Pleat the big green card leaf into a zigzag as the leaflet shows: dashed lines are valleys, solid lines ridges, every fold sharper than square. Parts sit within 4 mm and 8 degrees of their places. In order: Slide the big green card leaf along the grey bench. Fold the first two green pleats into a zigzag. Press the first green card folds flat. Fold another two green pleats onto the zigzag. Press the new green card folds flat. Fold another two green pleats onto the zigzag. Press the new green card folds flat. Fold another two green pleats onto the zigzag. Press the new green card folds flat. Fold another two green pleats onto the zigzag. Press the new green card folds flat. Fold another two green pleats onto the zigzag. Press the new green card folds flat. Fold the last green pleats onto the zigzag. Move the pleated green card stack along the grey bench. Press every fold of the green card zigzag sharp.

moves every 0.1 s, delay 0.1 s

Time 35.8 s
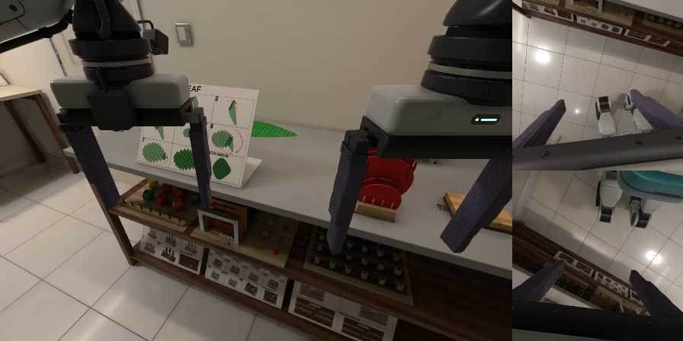C533 R540555297500600500400500499128e606521285 L464556316500600500600500501128e401514285 E500533

hold
B501500502
B502500508
B504500516
B506500524
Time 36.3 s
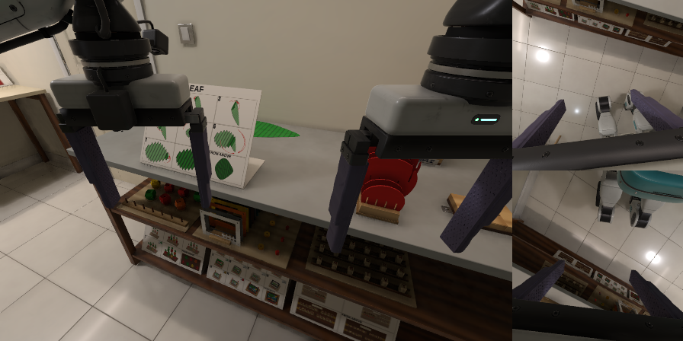C533 R540555297500600500400500499128e606521285 L464556316500600500600500501128e400514285 E500533

B509500531
L499500500 B511500538
R499500501 B512501545
B514501551
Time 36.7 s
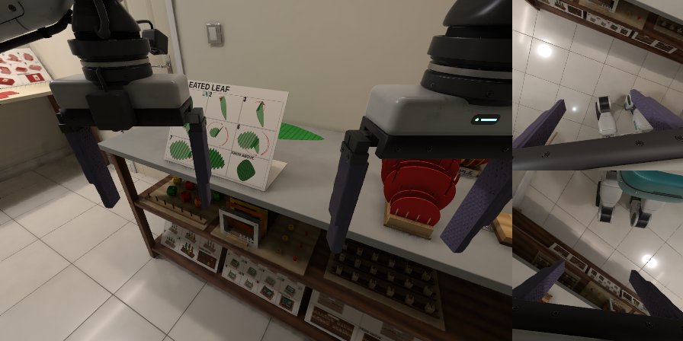C533 R540555297500600500400500499128e608521282 L464556316500600500600500501128e402514286 E500533

B515501557
B517501563
B518501567
L499500500 B519501571
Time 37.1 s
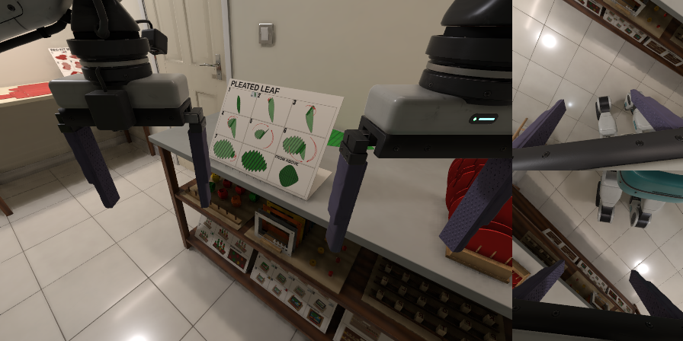C533 R540555297500600500400500499128e606521285 L464556316500600500600500501128e400514285 E500533

B520501575
B521502578
R499500500 B522502579
B522502580
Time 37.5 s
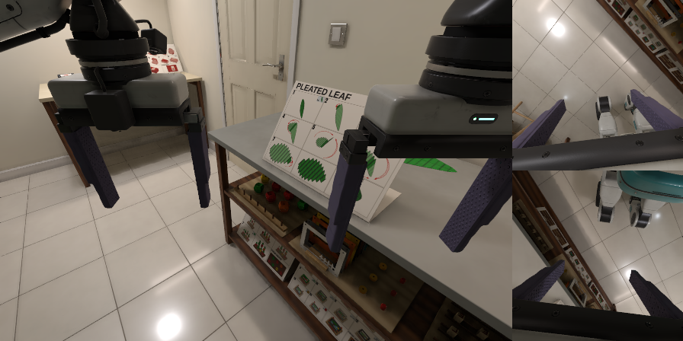C533 R540555297500600500400500499128e606521285 L464556316500600500600500501128e400514285 E500533

B522501581
B521501581
B521502580
B521502578
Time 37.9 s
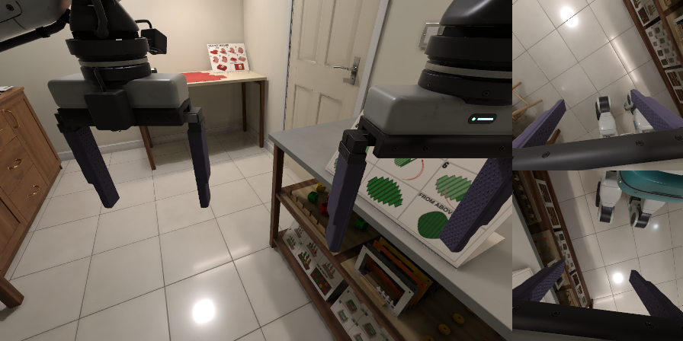C533 R540555297500600500400500499128e608521281 L464556316500600500600500501128e402514287 E500533

B520501575
B519501572
B519501568
R500500500 B518501563
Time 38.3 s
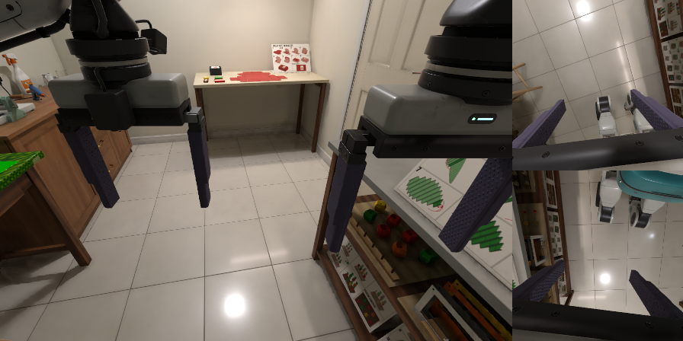C533 R540555297500600500400500499128e606521285 L464556316500600500600500501128e400514285 E500533

B516501558
B514501552
B512501546
B510500539
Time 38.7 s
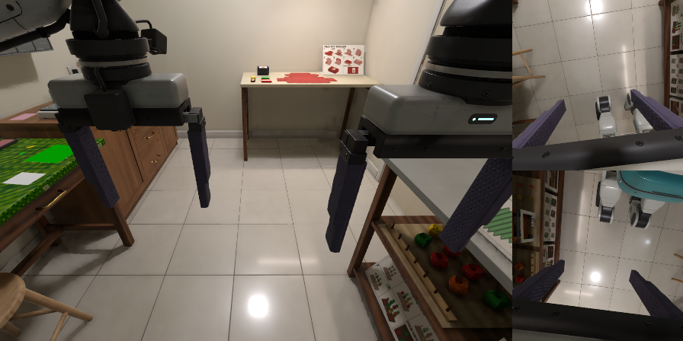C533 R540555297500600500400500499128e606521285 L464556316500600500600500501128e400514285 E500533

L501500500 B508500532
R501500499 B507500525
B505500517
R501500500 B502500509
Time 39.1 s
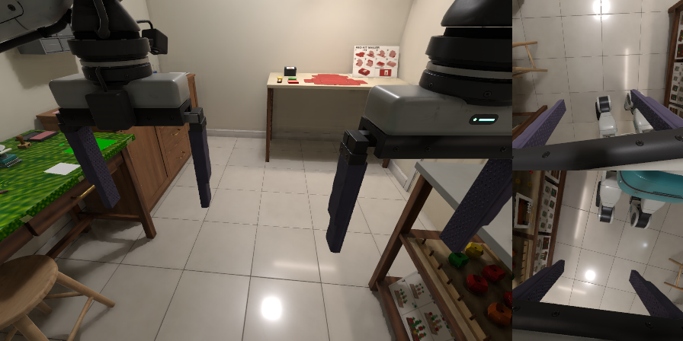C533 R540555297500600500400500499128e606521285 L464556316500600500600500501128e401514285 E500533

L501500500
hold
hold
hold
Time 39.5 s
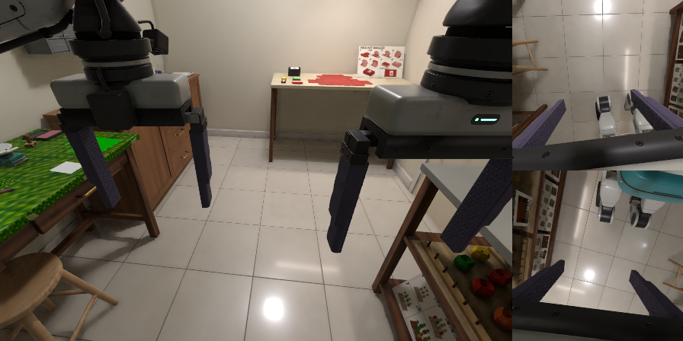C533 R540555297500600500400500499128e606521285 L464556316500600500600500501128e401514285 E500533

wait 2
B501500500
B504500499
B508500497
B512500496
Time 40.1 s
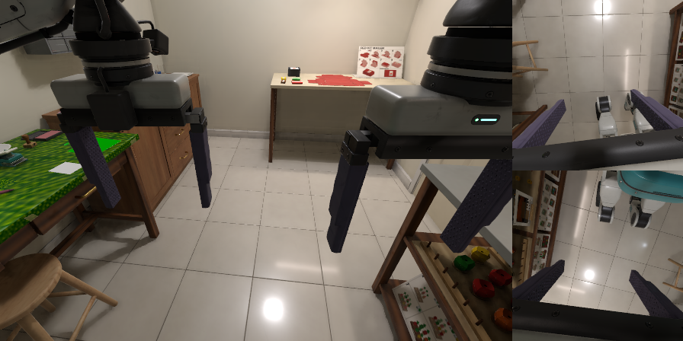C533 R540555297500600500400500499128e606521285 L464556316500600500600500501128e401514285 E500533

B516500496
B519500496
B522500494
B525500493
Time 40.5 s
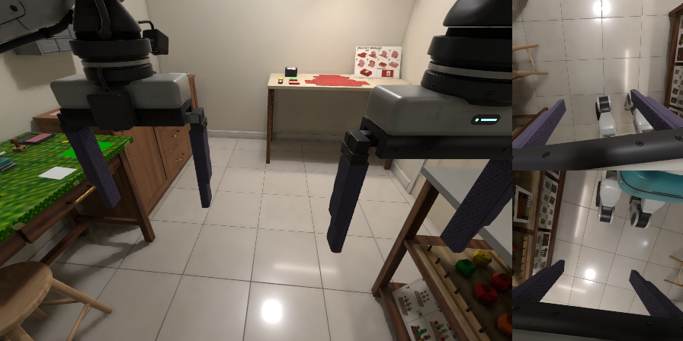C533 R540555297500600500400500499128e606521285 L464556316500600500600500501128e401514285 E500533

B528500492
B531500491
B535499491
B538499490
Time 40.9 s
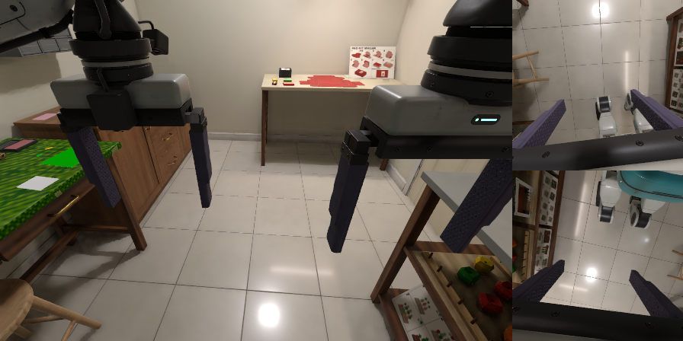C533 R540555297500600500400500499128e606521285 L464556316500600500600500501128e401514285 E500533

B541500489
B544500488
B546499487
B549499486
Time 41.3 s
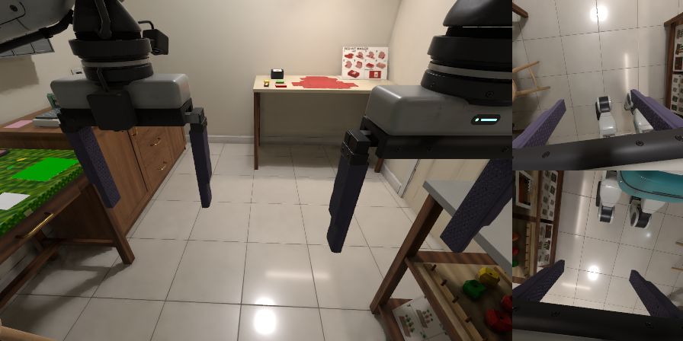C533 R540555297500600500400500499128e606521283 L464556316500600500600500501128e400514282 E500533

B551499486
B554500486
B557500485
B559499484
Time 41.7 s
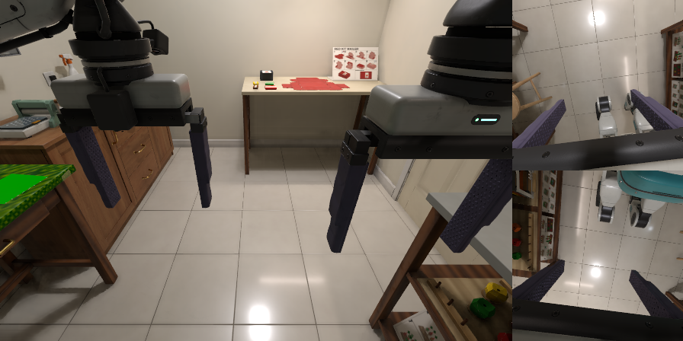C533 R540555297500600500400500499128e606521285 L464556316500600500600500501128e401514285 E500533

B561499483
B562499483
B564499482
B566499482
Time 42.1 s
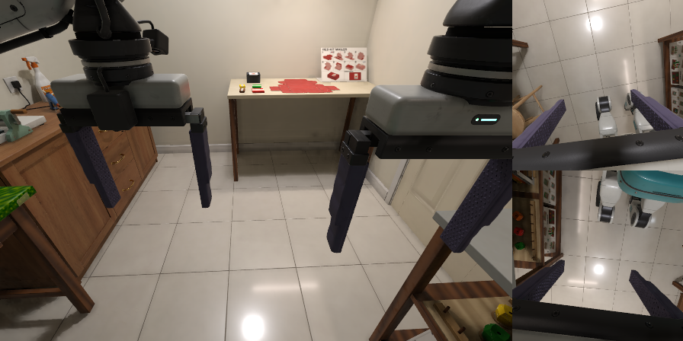C533 R540555297500600500400500499128e607521285 L464556316500600500600500501128e401514285 E500533

B568499481
B569498481
B571498481
B572499481
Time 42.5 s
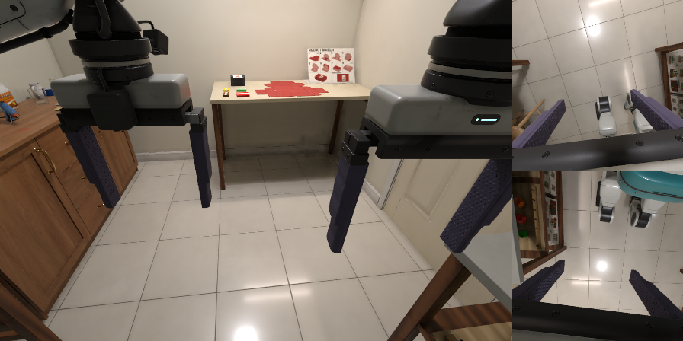C533 R540555297500600500400500499128e606521282 L464556316500600500600500501128e400514281 E500533

B572499480
B573499480
L501500500 B574499480
B574498480
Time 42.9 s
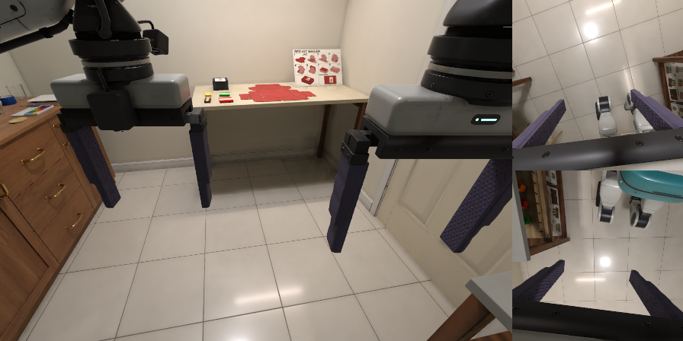C533 R540555297500600500400500499128e606521282 L464556316500600500600500501128e400514280 E500533

B574498479
B575499479
B575499480
B574499480
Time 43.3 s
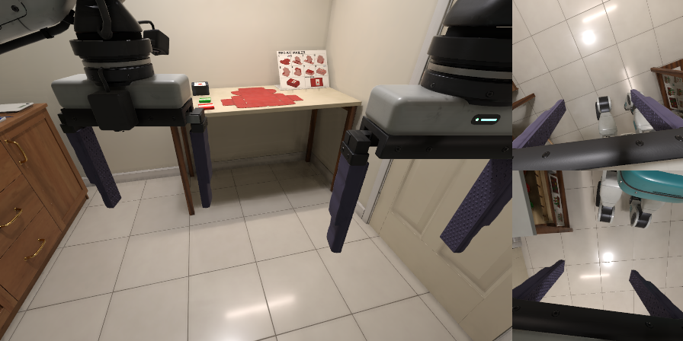C533 R540555297500600500400500499128e607521285 L464556316500600500600500501128e401514285 E500533

B574498480
B574498480
B573499480
B572499480
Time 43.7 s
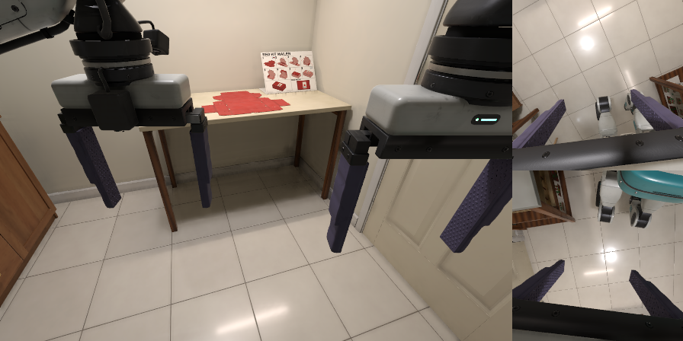C533 R540555297500600500400500499128e606521282 L464556316500600500600500501128e400514280 E500533

B571499481
B569499481
B568499481
B567499481
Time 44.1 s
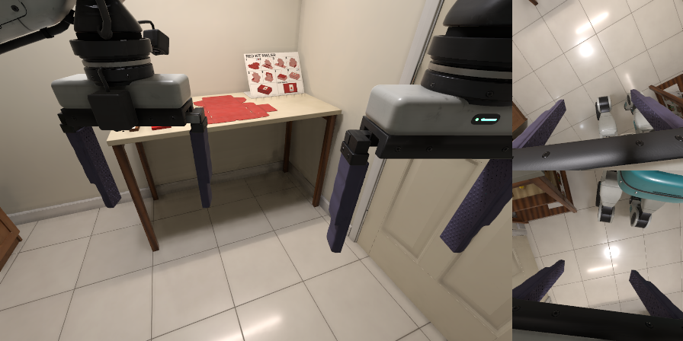C533 R540555297500600500400500499128e606521282 L464556316500600500600500501128e400514281 E500533

B566499482
B564499483
B562499483
B560499484
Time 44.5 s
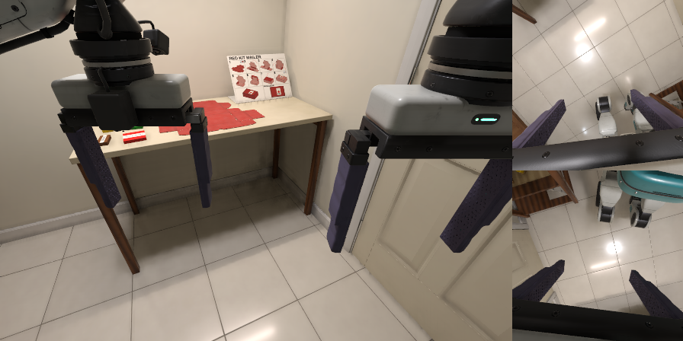C533 R540555297500600500400500499128e606521285 L464556316500600500600500501128e401514285 E500533

B557499484
B555499485
B553499486
B551499486
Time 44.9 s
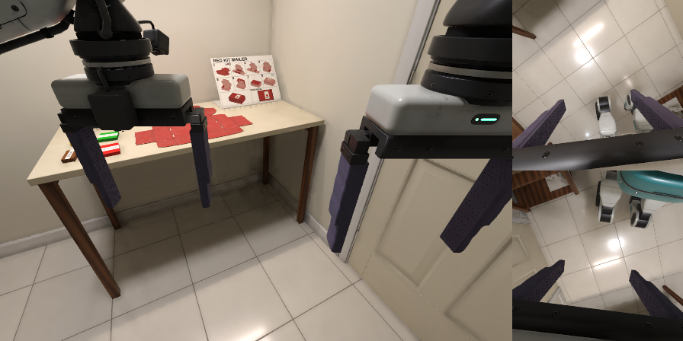C533 R540555297500600500400500499128e606521285 L464556316500600500600500501128e401514285 E500533

B548499487
B545500488
B542500488
B539500489
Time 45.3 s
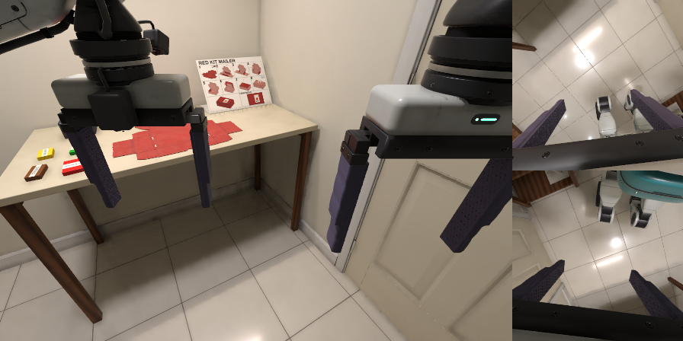C533 R540555297500600500400500499128e607521285 L464556316500600500600500501128e401514285 E500533

B536499490
B533499491
B530500492
B527500493
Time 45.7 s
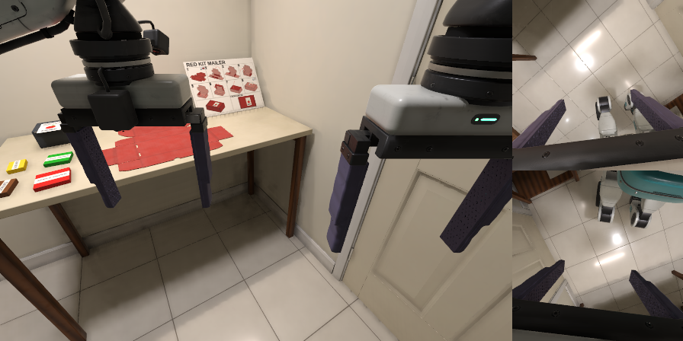C533 R540555297500600500400500499128e606521285 L464556316500600500600500501128e401514285 E500533

B524500493
B520500494
B517500495
B514500497
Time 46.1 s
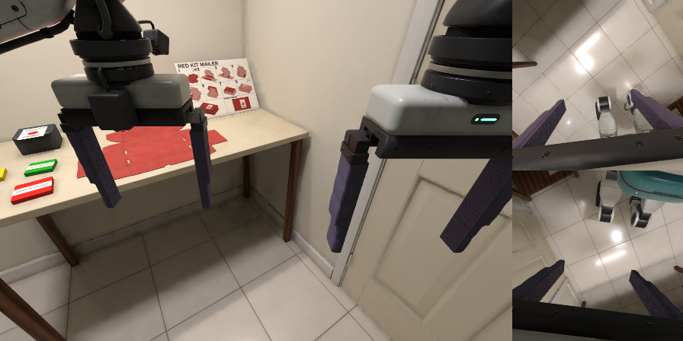C533 R540555297500600500400500499128e606521285 L464556316500600500600500501128e401514285 E500533

B510500498
B506500498
hold
hold
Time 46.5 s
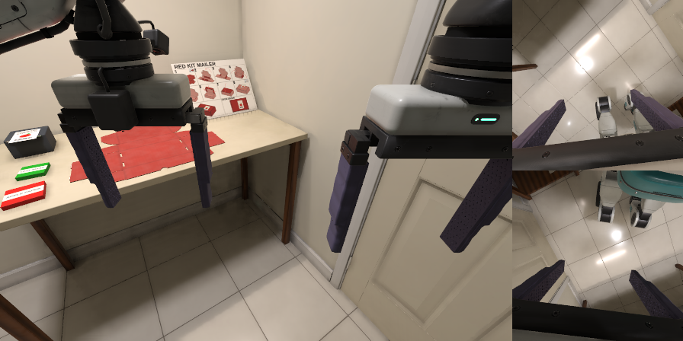C533 R540555297500600500400500499128e606521285 L464556316500600500600500501128e401514285 E500533

hold
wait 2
B500500499
B501500496
B502500492
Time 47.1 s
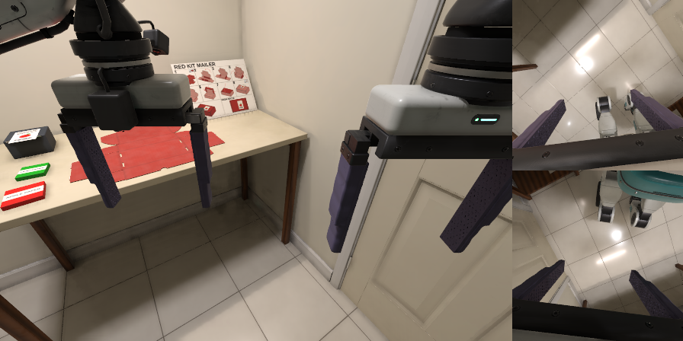C533 R540555297500600500400500499128e607521285 L464556316500600500600500501128e401514286 E500533

B503500488
B503500484
B504500480
B505500477
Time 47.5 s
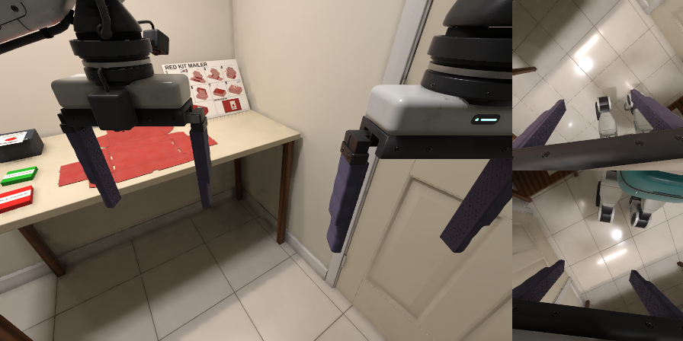C533 R540555297500600500400500499128e607521284 L464556316500600500600500501128e401514286 E500533

B506500473
B506500470
L501500500 B507500466
B508499463
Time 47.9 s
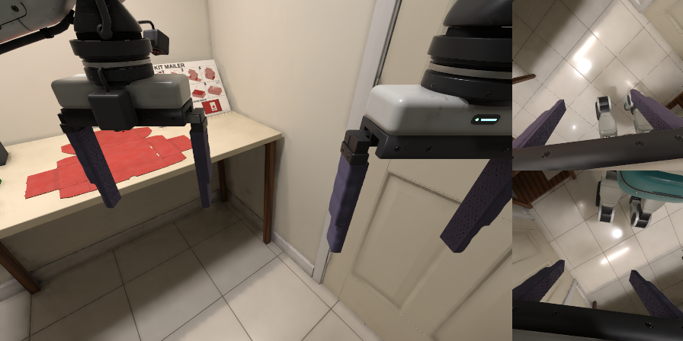C533 R540555297500600500400500499128e607521284 L464556316500600500600500501128e402514287 E500533

R501500500 B508499459
B509500456
B510500453
B510500450
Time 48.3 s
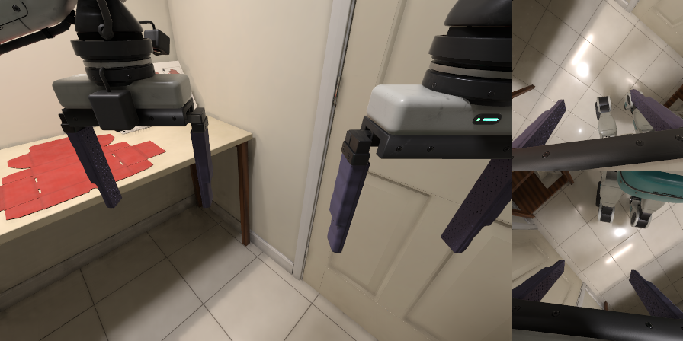C533 R541555297500600500400500499128e606521285 L464556316500600500600500501128e401514286 E500533

B511499446
B512499443
B512499441
B512499438
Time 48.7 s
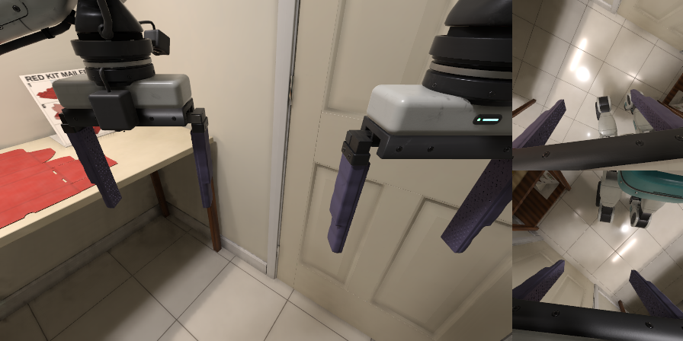C533 R541555297500600500400500499128e608521283 L464556316500600500600500501128e403514288 E500533

B513499435
L501500500 B514500433
B515500431
B515499429
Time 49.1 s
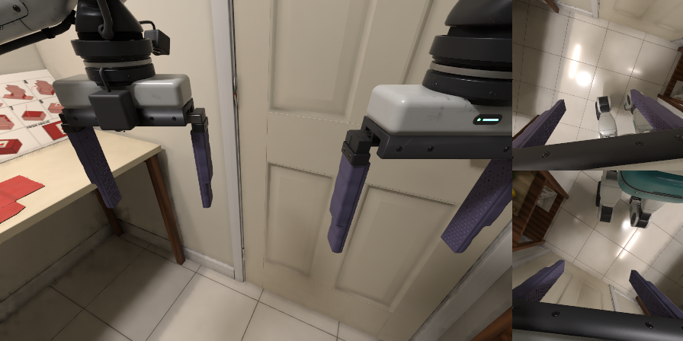C533 R541555297500600500400500499128e607521285 L464556316500600500600500501128e401514285 E500533

B515498426
B515499424
B516499423
B516499422
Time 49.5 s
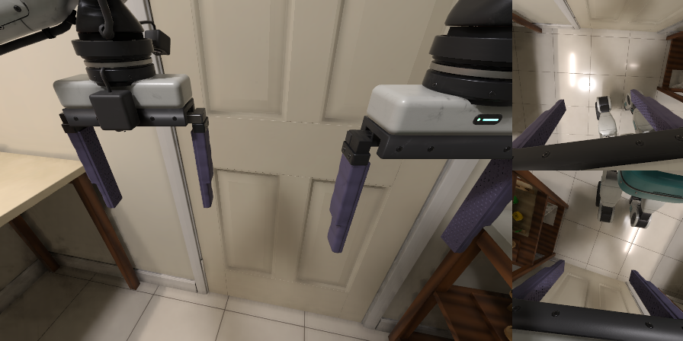C533 R541555297500600500400500499128e609521282 L464556316500600500600500501128e403514289 E500533

B517499420
R501500499 B517499418
B517498417
B517498417
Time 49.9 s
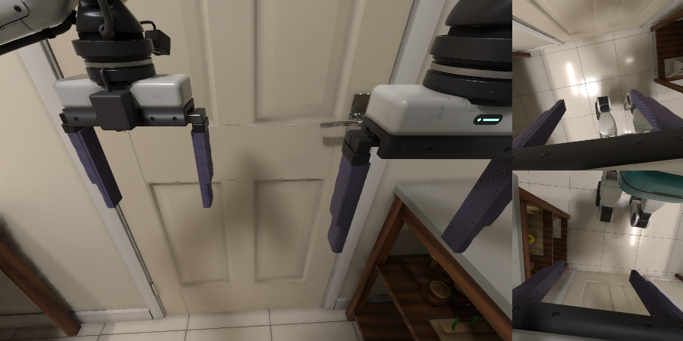C533 R541555296500600500400500499128e607521285 L464556316500600500600500501128e401514285 E500533

B517499416
B517499415
R500500500 L500500500 B518499414
B518499414
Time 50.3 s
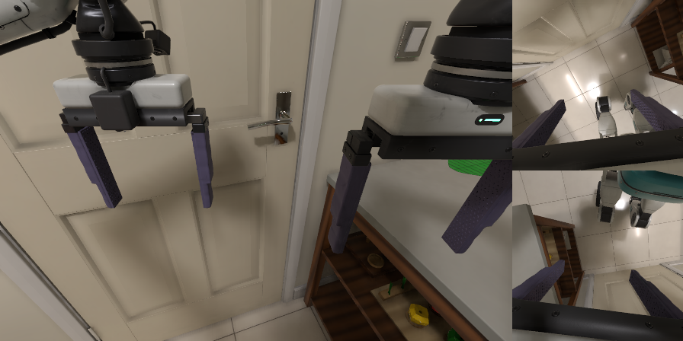C533 R541555296500600500400500499128e609521282 L464556316500600500600500501128e404514290 E500533

B518498414
B517498415
B517499415
B517499415
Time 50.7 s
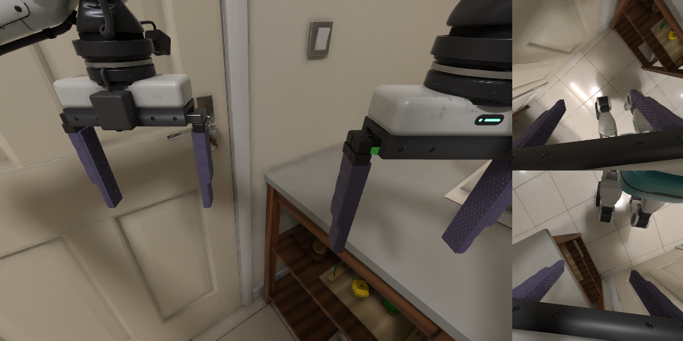C533 R541555296500600500400500499128e609521282 L464556316500600500600500501128e403514290 E500533

B518499415
B518498416
B517498417
B516499418
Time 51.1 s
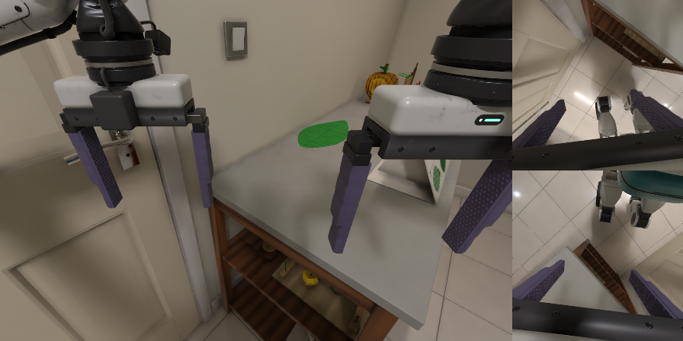C533 R541555296500600500400500499128e607521285 L465556316500600500600500501128e401514285 E500533

B516499419
B517499421
B516499422
B516499424
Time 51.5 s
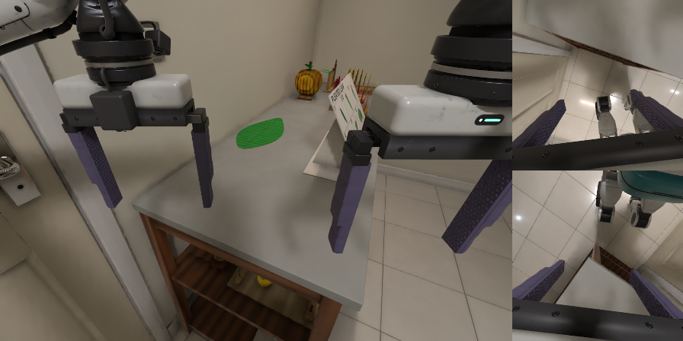C533 R541555296500600500400500499128e607521285 L464556316500600500600500501128e401514286 E500533

B515499426
B515499428
B514499430
B514499432
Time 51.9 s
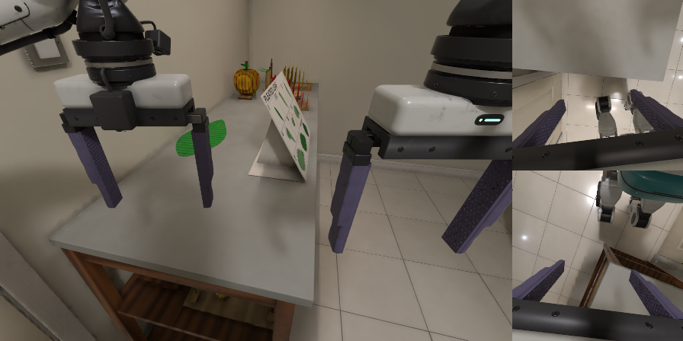C533 R541555296500600500400500499128e609521282 L464556316500600500600500501128e403514289 E500533

B514499434
B513499437
B512499440
B512500443
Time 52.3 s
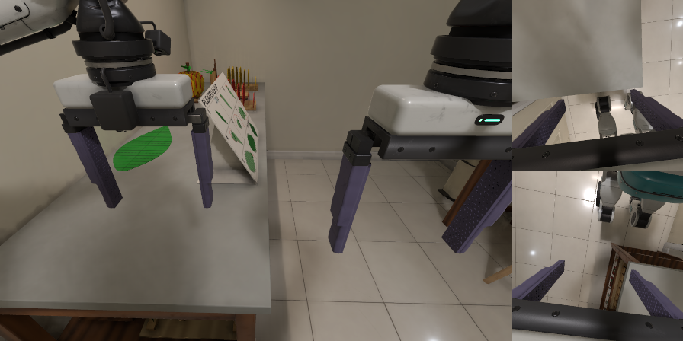C533 R541555296500600500400500499128e607521284 L464556316500600500600500501128e401514285 E500533

R499500500 B511500446
B510500448
R500500500 B510499451
B510499455
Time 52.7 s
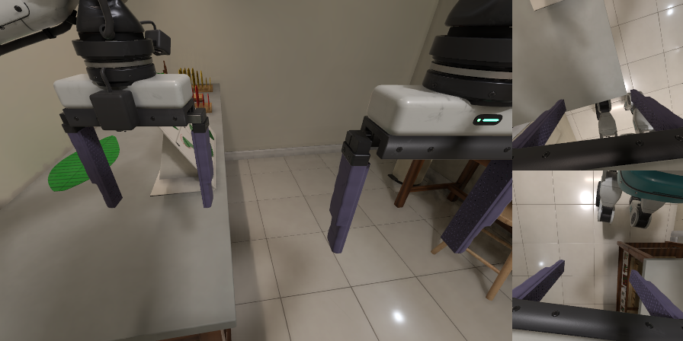C533 R541555296500600500400500499128e607521285 L464556316500600500600500501128e401514285 E500533

B509500458
L499500500 B508500461
B507500465
B506500469
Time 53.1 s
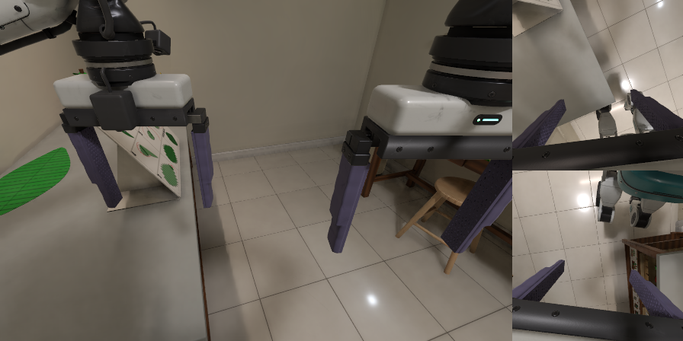C533 R541555297500600500400500499128e607521285 L464556316500600500600500501128e401514285 E500533

B506500472
B505500476
B504500479
B503500483
